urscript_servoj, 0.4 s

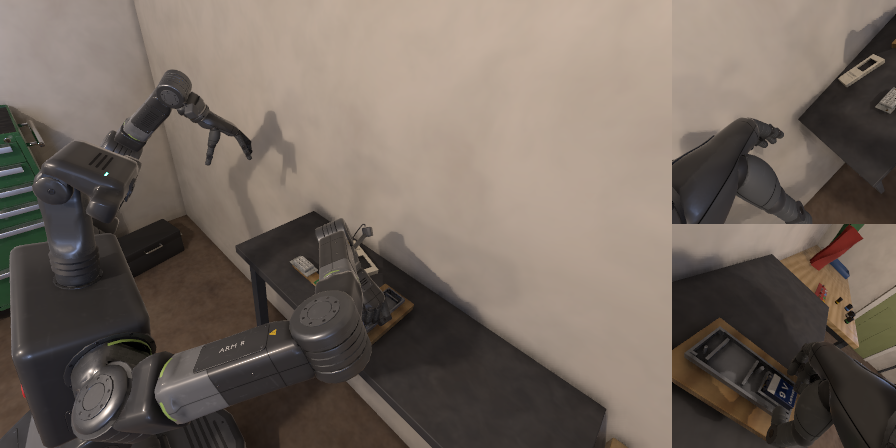R joints 129 31 -117 93 86 -105 135, 554 -256 897, 1 -2 -100, 13 -99 2, 28, tips 16 17 107, 16 77 108, 6 43 74, -10 40 66, -21 39 60. L joints 130 59 -69 101 93 -101 34, 472 285 1122, 0 0 -100, -99 17 0, 96, tips 15 12 123, 21 -106 124, 4 -106 125, -13 -107 122, -28 -104 102. Torso joints 156. Base. Camera 142 -584 1540, 54 61 -58, 78 -63 6
servoj([2.2534, 0.5491, -2.0473, 1.6232, 1.5025, -1.8313, 2.3624]) # right
rq_move(181) # right
set_thumb([0.016, 0.017, 0.107]) # right
set_index([0.016, 0.077, 0.108]) # right
set_middle([0.006, 0.043, 0.074]) # right
set_ring([-0.010, 0.040, 0.066]) # right
set_little([-0.021, 0.039, 0.060]) # right
servoj([2.2685, 1.0323, -1.1970, 1.7688, 1.6229, -1.7564, 0.5986]) # left
rq_move(0) # left
set_thumb([0.015, 0.012, 0.123]) # left
set_index([0.021, -0.106, 0.124]) # left
set_middle([0.004, -0.106, 0.125]) # left
set_ring([-0.013, -0.107, 0.122]) # left
set_little([-0.028, -0.104, 0.102]) # left
set_torso([0.156])
set_base([0.000, 0.000, 0.0000])

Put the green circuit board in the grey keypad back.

servoj([2.3461, 0.5877, -2.0048, 1.7608, 1.4304, -1.7095, 2.0606]) # right
rq_move(175) # right
set_thumb([0.015, 0.015, 0.107]) # right
set_index([0.016, 0.078, 0.107]) # right
set_ring([-0.010, 0.041, 0.066]) # right
servoj([2.2741, 1.0295, -1.1948, 1.7650, 1.6241, -1.7610, 0.5980]) # left
set_torso([0.155])
